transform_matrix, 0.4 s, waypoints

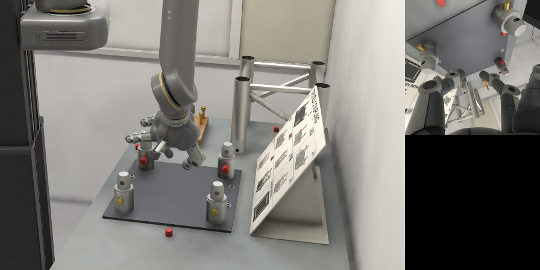R 337 -221 165, 8 54 -84, -78 55 28, 31, tips 0 -29 176, 30 125 157, 0 26 178, -30 124 157. Base. Camera 237 -1446 775, 12 91 -41, 99 -11 4
matrix: -0.617 -0.783 0.078 0.337 -0.635 0.554 0.538 -0.221 -0.465 0.283 -0.839 0.165; gripper: 0.031; thumb: 0.000 -0.029 0.176; index: 0.030 0.125 0.157; middle: 0.000 0.026 0.178; ring: -0.030 0.124 0.157
base: 0.000 0.000 0.000

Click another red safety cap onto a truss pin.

matrix: -0.264 -0.950 0.166 0.314 -0.628 0.300 0.718 -0.309 -0.732 0.085 -0.676 0.084; index: 0.030 0.124 0.156; middle: 0.000 0.027 0.178; ring: -0.030 0.125 0.157
